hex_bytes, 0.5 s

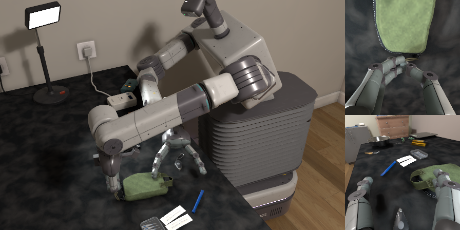R 16 726 738, 6 35 -94, -100 0 -7, 126, tips 0 -75 146, 12 74 147, -12 74 147. L -174 738 683, 0 100 0, 24 0 -97, 0, tips 0 4 144, 12 -3 145, -12 -1 145. Camera 765, 0 57 82, 100 0 0

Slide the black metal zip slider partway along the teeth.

8008008008008008001288008008008008008008008008007E2803802800800800D0980094C84E8006DF83D8006AE841
